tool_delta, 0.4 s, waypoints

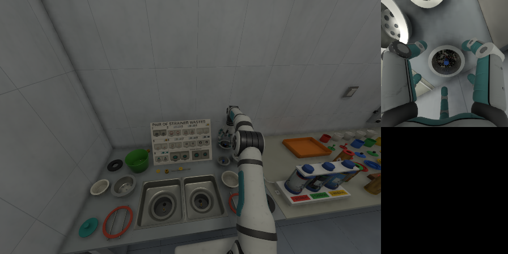R 284 650 756, 0 100 -1, -10 1 99, 116, tips 0 -66 147, 62 -20 147, 38 53 147, -39 53 147, -62 -20 146. Base. Camera 1587, 0 57 82, 100 0 0

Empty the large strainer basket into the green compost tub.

R496508518499500499501t500500500i500500500m500500500r500500500l501500501 B500500500
